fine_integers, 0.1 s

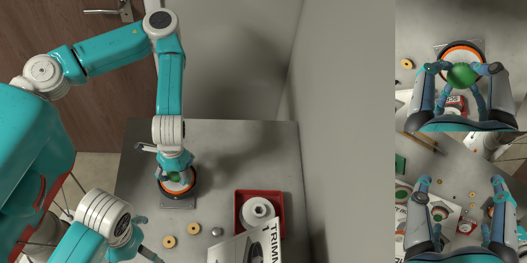R 418 -27 1030, 0 0 -100, 0 100 0, 126, tips 0 -73 123, 72 0 123, 0 72 123, -72 0 123. L 395 243 876, 0 0 -100, -81 59 0, 47, tips 0 30 122, 30 0 123, 0 -30 123, -31 0 123. Camera 657 -174 1830, -22 49 -84, 93 36 -4
41799,-2691,103047,1,-31404,-15,12610,0,-7255,12322,7236,0,12328,0,7237,12328,-7236,0,12328,39490,24311,87579,14160,-27994,-25,4715,0,3032,12225,2974,0,12267,0,-3023,12252,-3079,0,12271

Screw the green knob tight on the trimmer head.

41773,-2694,103061,-25,-31398,-15,12610,0,-7253,12323,7235,0,12329,0,7235,12329,-7235,0,12329,39470,24280,88240,14076,-28026,-41,5042,0,3290,12226,3227,0,12273,0,-3227,12257,-3334,0,12274
